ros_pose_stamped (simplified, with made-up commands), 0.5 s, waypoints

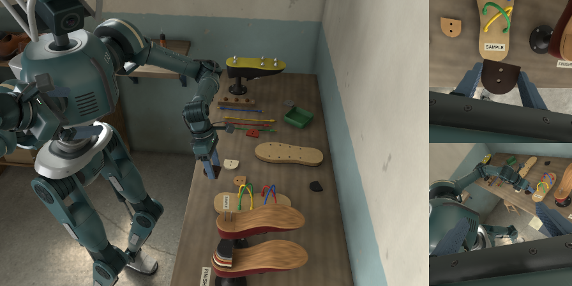R 306 -250 1344, 13 86 -50, 89 -32 -33, 110. L 460 75 950, 30 -6 -95, 20 -97 13, 58. Base. Camera 832 -713 1809, -32 69 -65, 90 43 0
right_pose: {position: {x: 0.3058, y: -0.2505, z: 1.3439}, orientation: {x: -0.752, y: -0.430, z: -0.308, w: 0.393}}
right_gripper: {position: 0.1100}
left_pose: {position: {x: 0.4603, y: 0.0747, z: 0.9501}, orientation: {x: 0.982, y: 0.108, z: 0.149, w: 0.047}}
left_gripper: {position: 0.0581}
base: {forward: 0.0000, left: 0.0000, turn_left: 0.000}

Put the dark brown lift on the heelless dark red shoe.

right_pose: {position: {x: 0.3057, y: -0.2508, z: 1.3438}, orientation: {x: -0.752, y: -0.430, z: -0.308, w: 0.393}}
left_pose: {position: {x: 0.5322, y: -0.0755, z: 1.0047}, orientation: {x: 0.974, y: 0.159, z: 0.160, w: -0.023}}
left_gripper: {position: 0.0485}
base: {forward: -0.0001, left: 0.0000, turn_left: 0.000}
